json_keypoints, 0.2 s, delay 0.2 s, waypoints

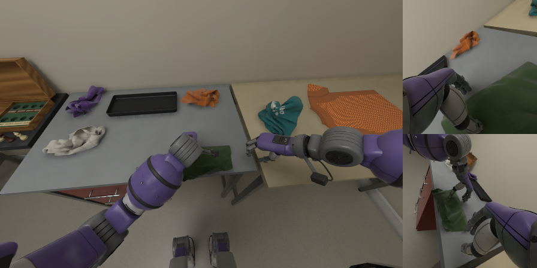R 337 -219 902, 9 10 -99, 64 76 13, 27, tips 15 26 125, 23 68 125, 7 68 126, -10 40 66. L 418 5 832, 0 0 -100, -100 0 0, 70, tips 15 -4 124, 21 -89 126, 4 -89 125, -12 -90 122. Base. Head -5 55. Camera 142 -6 1342, 57 -5 -82, -9 -100 0
{"right": {"points": [326.5, -231.5, 1020.8, 322.0, -236.9, 898.8, 351.8, -201.5, 905.0], "thumb": [15.1, 26.1, 124.7], "index": [23.3, 67.7, 125.2], "middle": [6.6, 67.7, 125.6], "ring": [-9.8, 39.7, 66.1]}, "left": {"points": [418.5, 5.2, 951.7, 373.3, 5.5, 831.8, 463.1, 5.2, 831.6], "thumb": [14.9, -4.2, 124.2], "index": [20.9, -88.7, 125.8], "middle": [3.9, -89.1, 125.4], "ring": [-12.4, -90.1, 121.8]}, "base": [0.0, 0.0, 0.000], "head": [-0.086, 0.958]}

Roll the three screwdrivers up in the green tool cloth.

{"right": {"points": [326.9, -230.6, 1020.6, 322.2, -236.4, 898.5, 352.6, -200.4, 904.9], "thumb": [14.7, 26.0, 124.3], "ring": [-9.8, 39.7, 66.2]}, "left": {"points": [418.3, 5.8, 937.7, 373.3, 6.1, 817.8, 463.1, 4.6, 817.7], "thumb": [15.1, -4.1, 124.2], "index": [20.8, -88.9, 125.8], "middle": [3.9, -89.3, 125.4], "ring": [-12.4, -90.0, 121.8]}, "base": [0.0, 0.5, 0.000]}
